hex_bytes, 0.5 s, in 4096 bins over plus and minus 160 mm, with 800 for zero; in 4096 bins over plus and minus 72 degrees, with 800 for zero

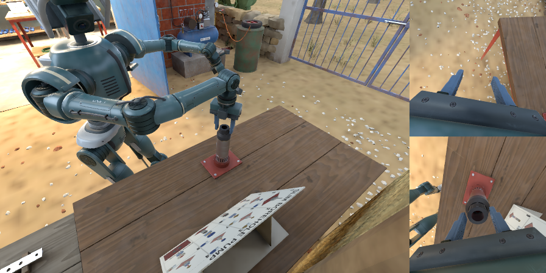R 76 497 575, 0 100 -1, 91 0 -41, 52. L 125 529 1073, 49 86 11, 23 -1 -97, 64. Base. Camera 725, 0 69 73, 100 1 0

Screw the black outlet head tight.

81080C8028028041BA86D8008008008008008006B0800800800
